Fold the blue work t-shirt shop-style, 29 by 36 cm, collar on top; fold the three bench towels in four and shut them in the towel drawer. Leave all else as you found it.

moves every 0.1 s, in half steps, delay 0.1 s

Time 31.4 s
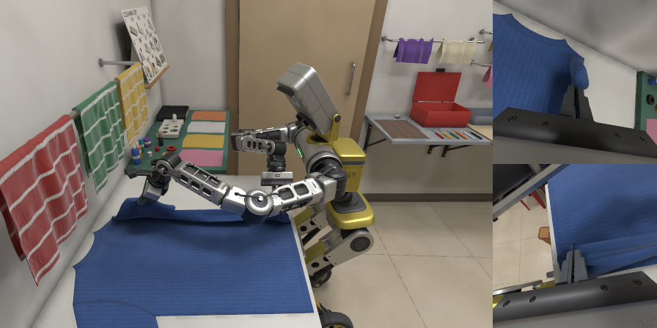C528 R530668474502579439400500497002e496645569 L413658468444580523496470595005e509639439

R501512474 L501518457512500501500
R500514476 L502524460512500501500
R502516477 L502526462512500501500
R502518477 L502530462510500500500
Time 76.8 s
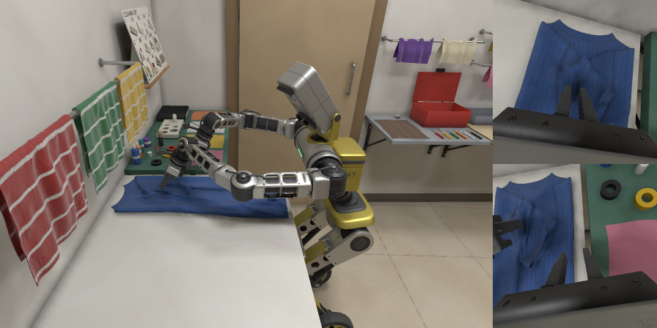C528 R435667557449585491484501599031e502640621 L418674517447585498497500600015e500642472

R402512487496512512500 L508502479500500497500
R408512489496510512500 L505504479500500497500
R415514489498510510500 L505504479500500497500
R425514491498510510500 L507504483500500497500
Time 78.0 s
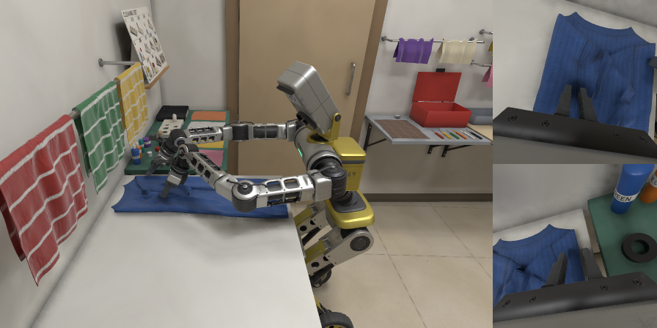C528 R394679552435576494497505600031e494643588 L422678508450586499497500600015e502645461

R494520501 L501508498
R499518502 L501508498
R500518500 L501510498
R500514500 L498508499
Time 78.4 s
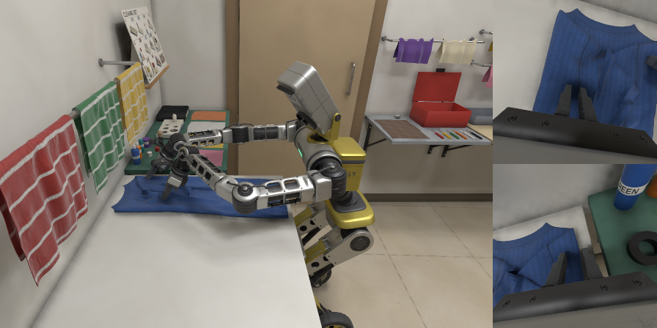C528 R394683552435575494497505600031e494645587 L422680508450587499497500600015e502646461

R501510498 L498506499
R500510500
R500510500
hold
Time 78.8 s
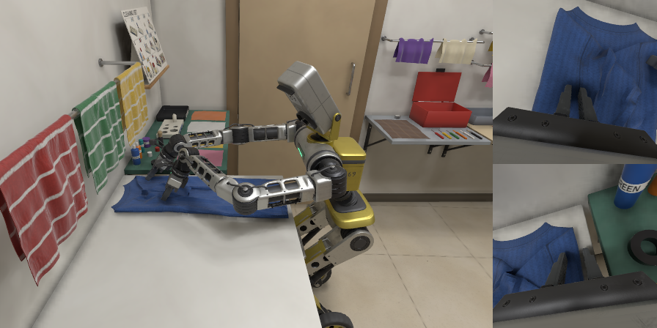C528 R393684552434575494497506600031e494646587 L422680507450586499497500600015e502647461

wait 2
L500504500
L500508500
L500512500498498499500
L498514499
L500510497500500500497
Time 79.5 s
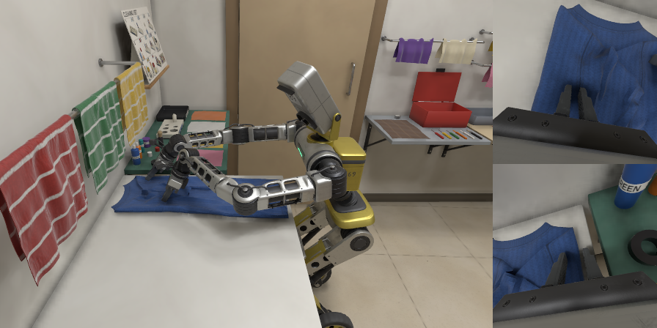C528 R393684552434575494497506600031e494646587 L422682507450587498496501600015e502647461

L500504493500500500509
L499500487
L500500483
L501500478
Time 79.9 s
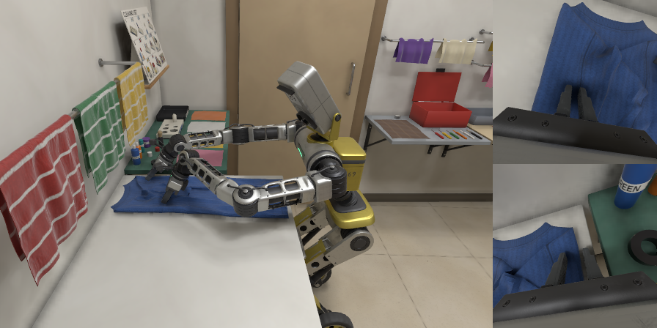C528 R393684552434575494497506600031e494646587 L422683505450587498496501600014e502648460

L500502476
L499502470
L499502470
L500500473
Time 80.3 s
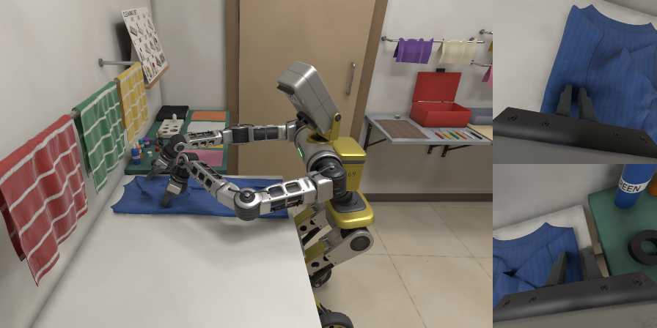C528 R393684552434575494497506600031e494646587 L422683499450587497496501600014e503649456

L501500481
L501502488
L500502497
hold
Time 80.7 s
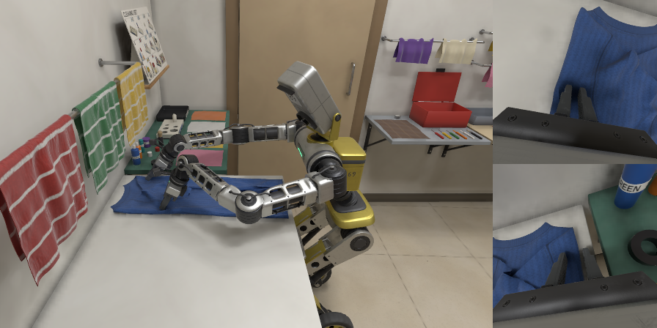C528 R393684552434575494497506600031e494646587 L422683496450587498496501600014e504649452

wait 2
L498502496
L499502492
L500502486501500498500
L502502484
L501502481
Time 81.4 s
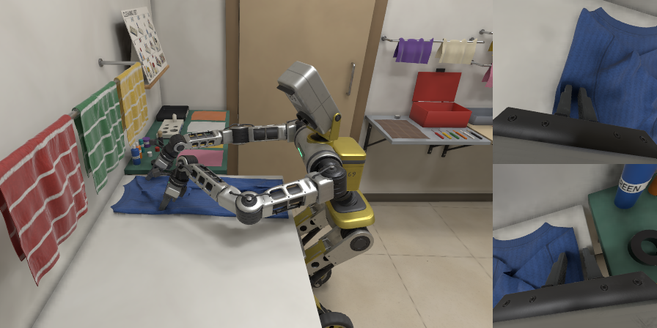C528 R393684552434575494497506600031e494646587 L422683494451587498496500600014e505649450

L500502483
L500502483502500501500
L501502481
L500502486e506494485
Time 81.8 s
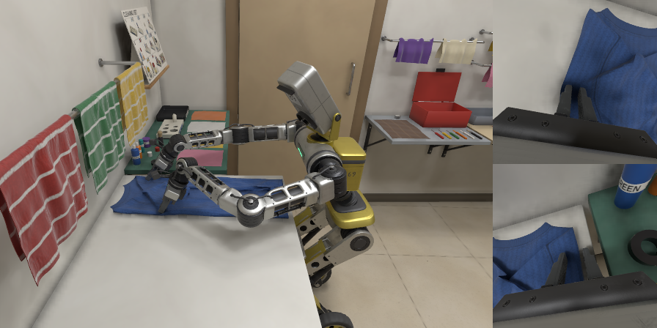C528 R393684552434575494497506600031e494646587 L423683491450587498497500600014e506650448

L500500490
L499500494
hold
hold
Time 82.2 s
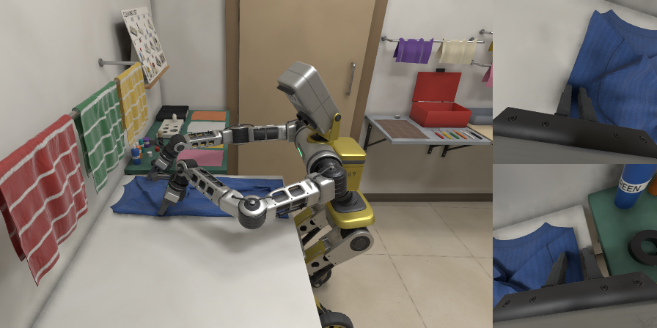C528 R393684552434575494497506600031e494646587 L423683488450587499496499600014e507649446

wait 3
L497502500
hold
hold
L500502500
L500500500
L498494499
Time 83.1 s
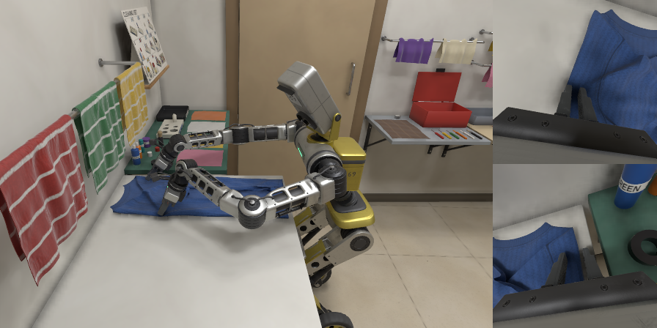C528 R393684552434575494497506600031e494646587 L423683488450587499497500600014e507649446

L498484499
L498476499500502500500
L496474499
L489478502499500504500
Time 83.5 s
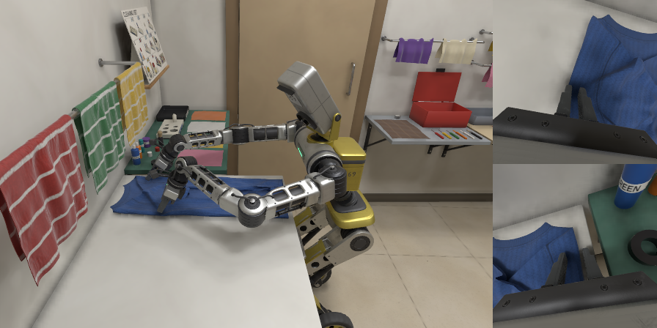C528 R393684552434575494497506600031e494646587 L423679488450587499497499600014e506648446

L480484508499500509500
L462490515499500512500
L445492522498500513500
L433492529500500514500
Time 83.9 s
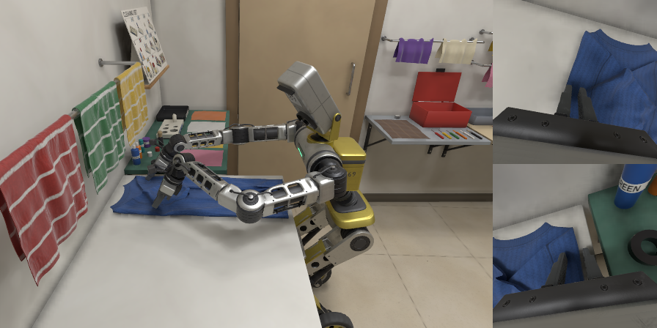C528 R393684552434575494497506600031e494646587 L415676491443582498497500600014e504646452

L430494529500500514500
L434498527500500514500
L439502523501500513500
L443510519499500512500
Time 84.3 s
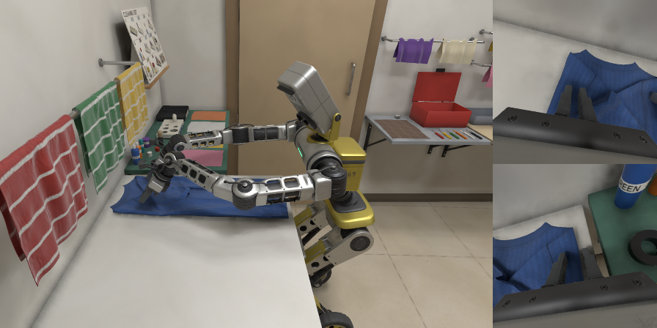C528 R393684552434575494497506600031e494646587 L402675496436577498497500600014e501644463

L449516518500500510500
L464520514499500509500
L479522505500500507500
L488524499
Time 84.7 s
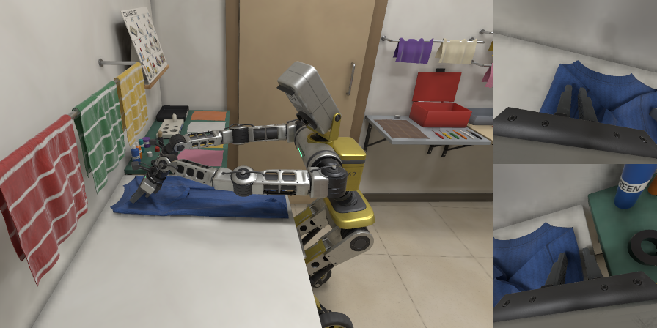C528 R393684552434575494497506600031e494646587 L393678500431573498497500600014e500642479

L495524497
L498520499
L497514493
L499506492
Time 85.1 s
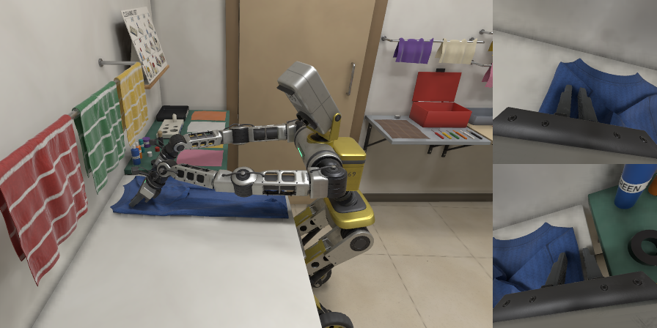C528 R393684552434575494497506600031e494646587 L393682499431572498497500600014e500643481

L501502488
L500502483
L501502478
L502502477
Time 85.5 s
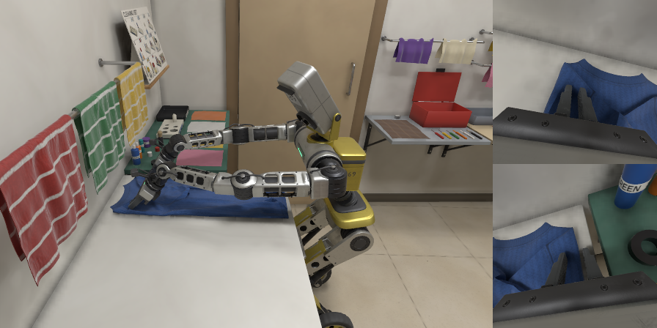C528 R393684552434575494497506600031e494646587 L393683496431572498497500600014e500644478

L502502472
L502502470
L501502467
L500502473
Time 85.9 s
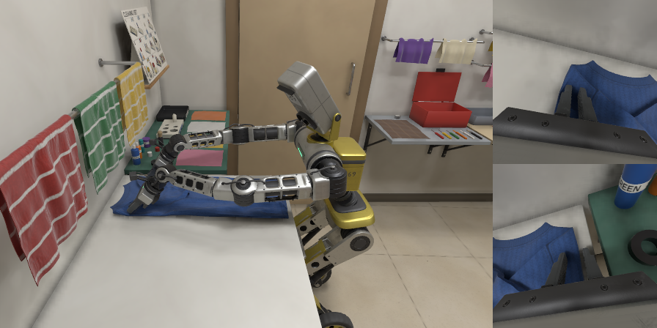C528 R393684552434575494497506600031e494646587 L393683490431572498497500600014e500646471

L499502480
L500500490
hold
hold
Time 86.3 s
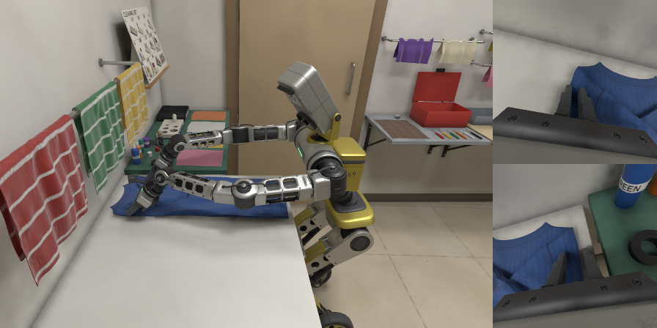C528 R393684552434575494497506600031e494646587 L393683486431572499497500600014e501647467

hold
L500496497500500500504
L501492496501500498513
L501490491502498497500
L502492490502498497509
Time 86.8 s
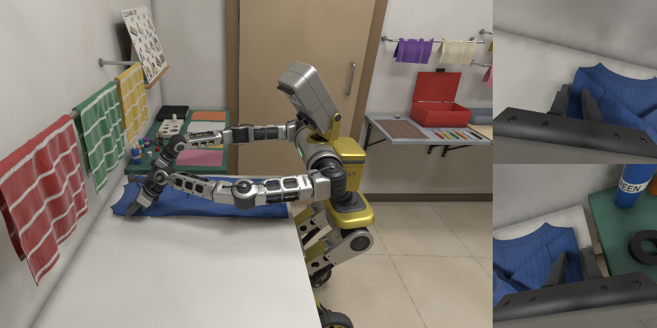C528 R393684552434575494497506600031e494646587 L394681485431573499497499600027e501646467

L506498487505500496500
L507506490507500497500
L505512493504500498500
L501514498
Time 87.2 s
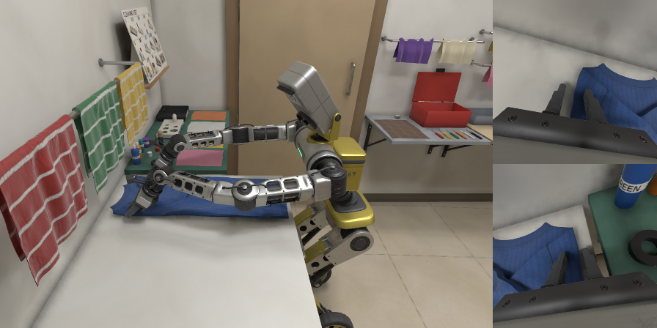C528 R393684552434575494497506600031e494646587 L395681483433574501496496600036e501646464

L499516502
L499518502
L499514502
L499512502
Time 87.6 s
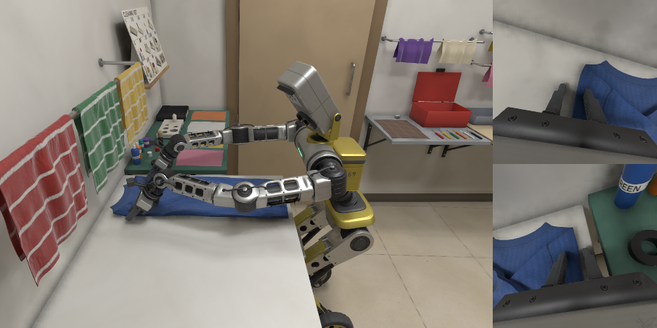C528 R393684552434575494497506600031e494646587 L395684483433574501497495600036e501648464

hold
hold
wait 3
L500514500
R500510500501500498496 L500514500500500497496
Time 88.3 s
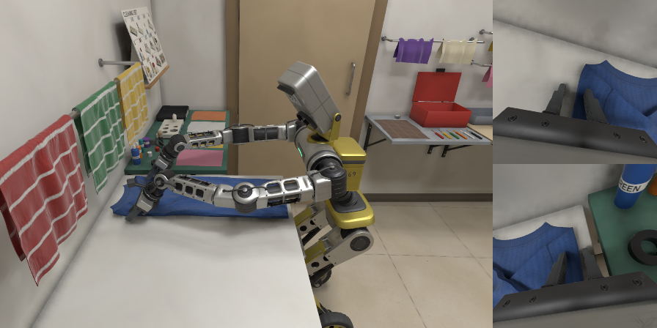C528 R393684552434575494497506600031e494646587 L395684483432574501497495600036e501648464

R501512498 L499514502
R501512498501500498497 L499514504500500497493
R500512497
R500512497502500497497 L500514503498500499496
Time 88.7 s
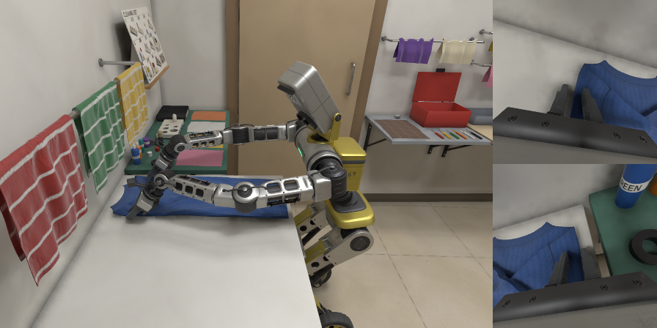C528 R394684552434575494497506600024e494646587 L395684484432574502497494600027e501648464

R501512496 L499514504
R501512496501500498496 L499516504498500496496
L500516507
R500512497500500497497 L501516506500500497496
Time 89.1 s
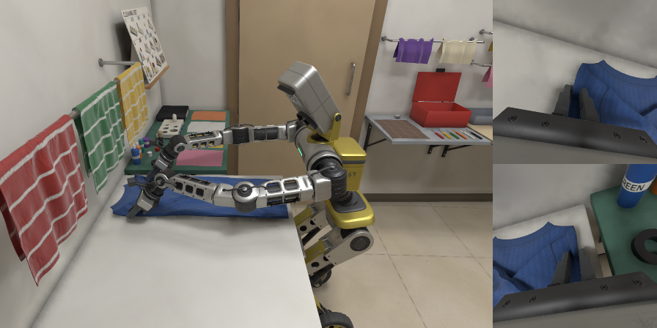C528 R394684551434574494497505600017e494646586 L395684485432573502497495600019e501648465

R501512496 Le498496499
R501512496502500497493 L500516503500500497486
R499512494501500498493 L500516507
R500512493 L500516507
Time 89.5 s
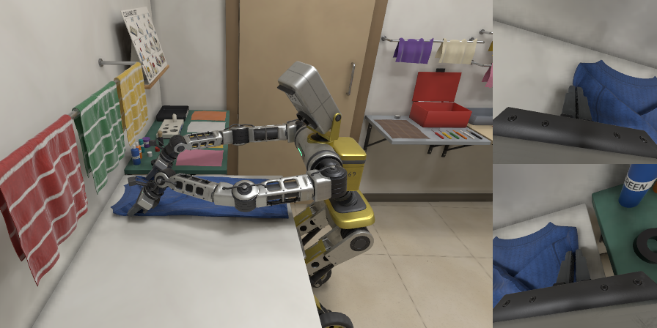C528 R394683550434575494497505600006e494646586 L395684486432573502497495600002e501647465

L501516506
hold
R500514497
hold
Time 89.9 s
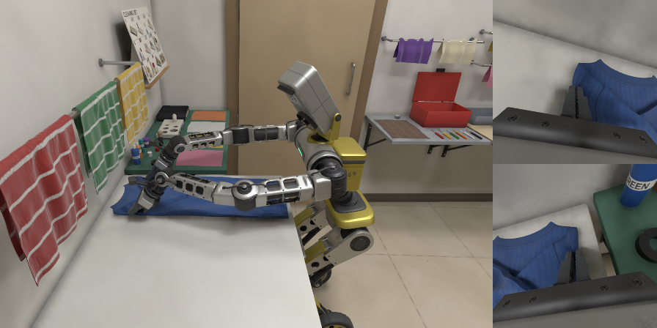C528 R394683549433574494497505600006e494646585 L395684487432573502497495600002e501647466

hold
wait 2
R500502500 L502504501
R502490501 L503492500
R504472501500500500495 L504472498
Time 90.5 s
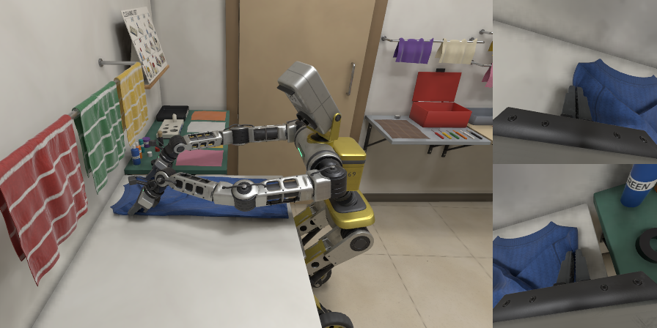C528 R394683549434575494497505600005e494646585 L395684487432574502497495600002e501647465

R507454500500500503500e499476522 L507452497500498500500
R510448500500500503500 L510446497
R513452502500502503500 L513450499
R519452501 L518452498499500502500
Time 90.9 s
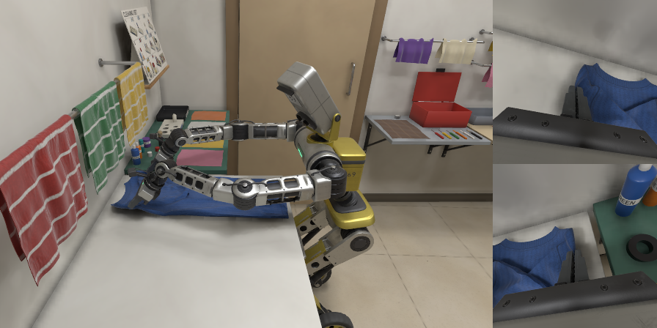C528 R396673549433574494497505600003e494641590 L397673487433574501496495600002e501643462

R524452500500500503500 L524454500499500504500
R527454500499500504500 L527456500
R532458500 L530458499500500503500
R533462501500500503500 L532460500500500503500
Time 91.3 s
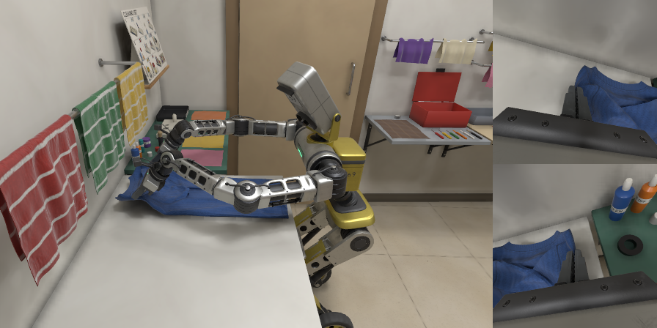C528 R401664549431572494497505600003e494639595 L402664487431572501496495600002e502642456

R534464500 L534462500500500503500
R539466500500500503500 L538464502499500502500
R542466500500500503500 L540468499499500502500
R542468500500500503500 L542470500500500503500e514490466
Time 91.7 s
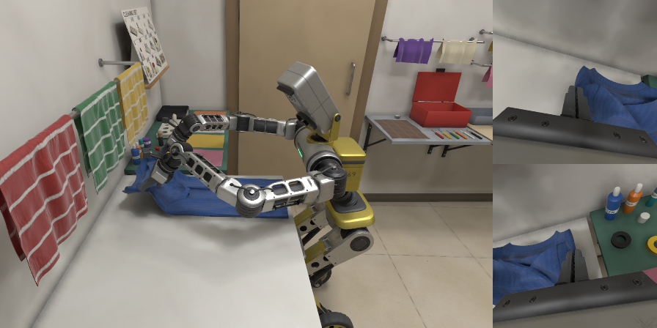C528 R409656549429570494497505600003e496636602 L410656487429571501496495600002e505640449

R543470498 L543472501500500503500
R546474501500500503500 L546474501
R546478501 L546476501499500502500
R546480501499500502500e508486523 L546478501500500503500
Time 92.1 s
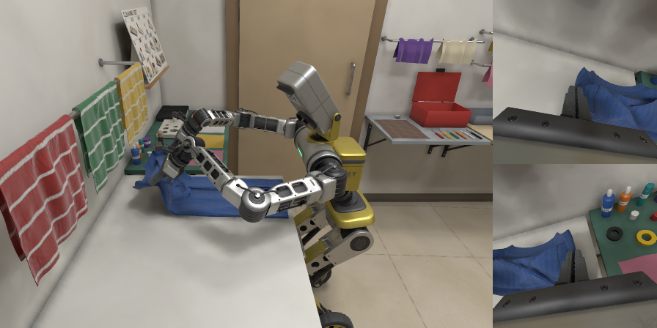C528 R419650549427569495497505600003e497634608 L420650487428569501496495600002e508639442

R546482501499500502500 L546482501500500503500
R549484500500500503500 L546484501
R549484500 L547482499499500502500e514490476
R549486500 L550484498499500502500e516490474
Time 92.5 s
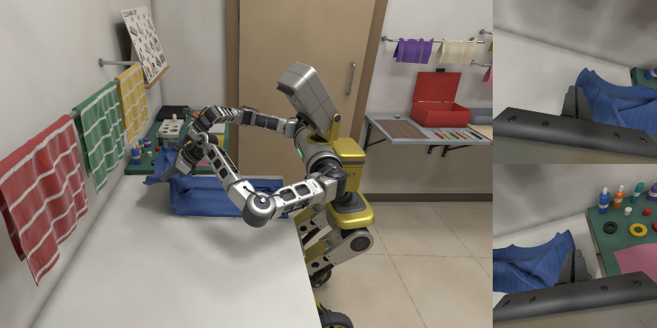C528 R431645549426567494497505600003e500632614 L431645487426567501496495600002e512638435

R552488500502500501500 L550488501500500503500
R552490500500500503500 L550492501
R549490500 L549492500499500502500
R540492502499500502500 L542492500499500502500
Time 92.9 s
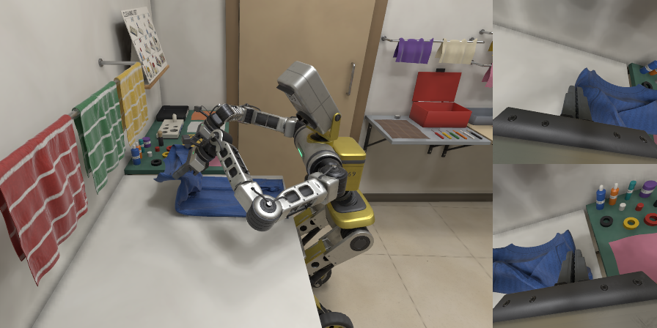C528 R440643549425566494497505600003e501631617 L441643487425566501497495600002e514638431

R530496502 L530496499
R514500500 L514500500
hold
L500500500
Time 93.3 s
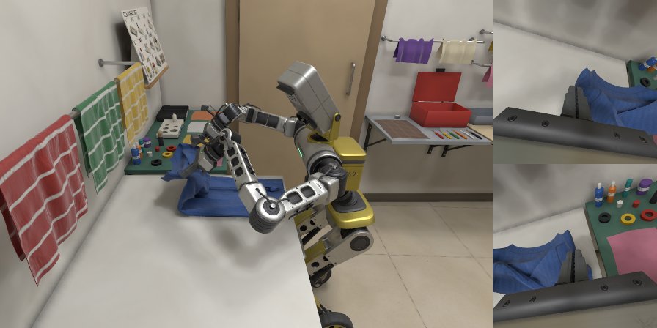C528 R446642549425565494497505600003e502631619 L446642487425566501496495600002e516638429

R501500498
hold
hold
L500498500
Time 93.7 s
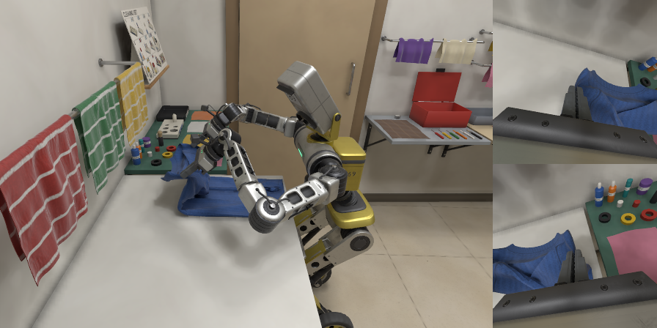C528 R446642549425565494497505600003e502631619 L446642487425566501496495600002e516638429

R501500498
hold
hold
hold
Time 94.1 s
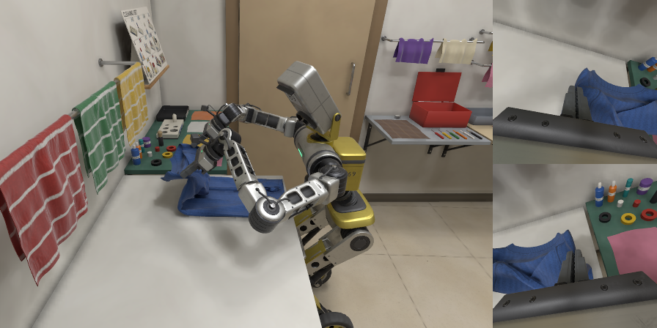C528 R446642549425565494497505600003e501631618 L446642487425566501496495600002e516638429

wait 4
R506498502502500501500 L507498497499500502500
R515498503500500503500 L515498496500500503500
R522498503499502504500 L523498494502500504500
R528498505501502506500 L528500495499500504500
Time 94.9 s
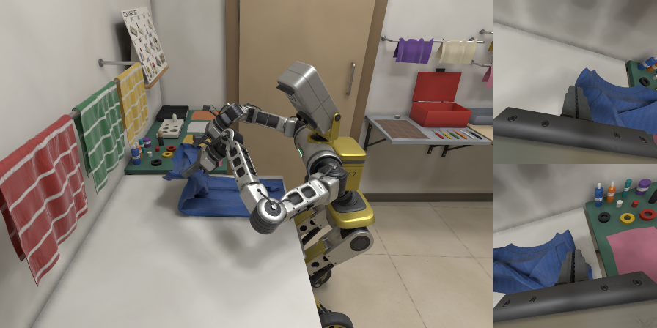C528 R448642549424564494497505600003e502631619 L448642486424565501497495600002e517638428

R530498506 L531500495499500504500
R531500505500500503500 L531500495499500504500
R531500505499500504500 L532502493499500504500
R532502503501500506500 L531502495499500504500
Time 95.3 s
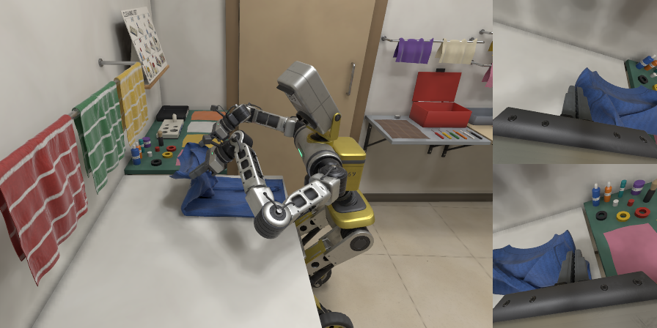C528 R455642550422562495497505600003e503631621 L455642485421562501497495600002e520639424

R532504503 L531502495499498504500e515494486
R529504504500500503500 L530504496500500503500
R524504504 L524504497500500503500
R518504503500500503500 L517504497
